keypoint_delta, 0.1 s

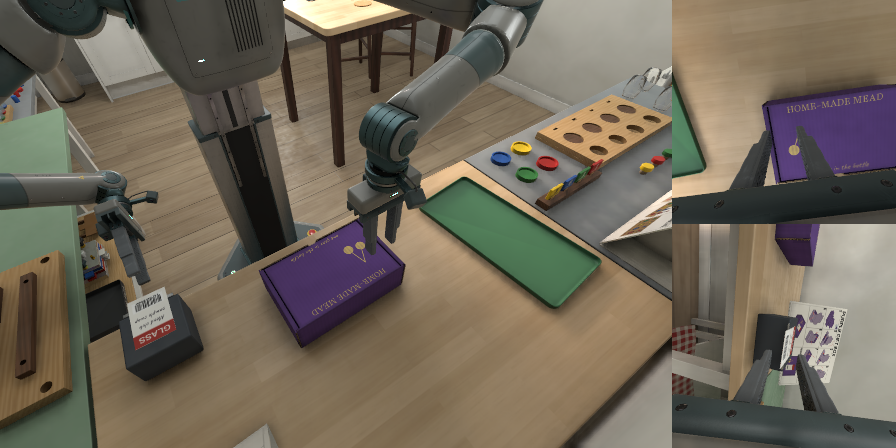R -458 584 392, 50 25 -83, 13 -97 -21, 40. L 66 536 424, 0 100 0, -84 0 -55, 40. Base. Camera 674, -4 75 66, 100 5 0

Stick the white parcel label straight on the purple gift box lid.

R505503494 L500500500 B500500500
